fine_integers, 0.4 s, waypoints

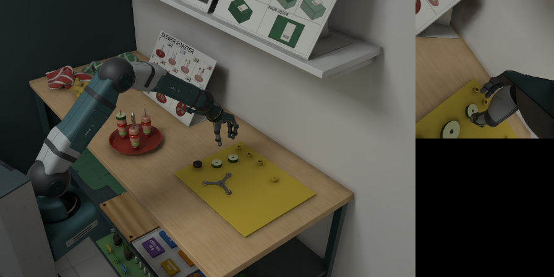R 701 -151 101, -1 -11 -99, 99 -10 0, 49, tips 15 15 125, 24 79 126, 6 78 125. Base. Camera -461 -941 1081, 66 49 -57, 60 -80 0
70098,-15136,10056,22760,20582,-1283,4859,1500,1483,12487,2398,7878,12597,596,7807,12548,0,0,0

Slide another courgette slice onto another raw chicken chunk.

70968,-18104,6241,22911,20248,-1363,4862,1515,1491,12489,2396,7956,12594,592,7811,12544,0,3,1
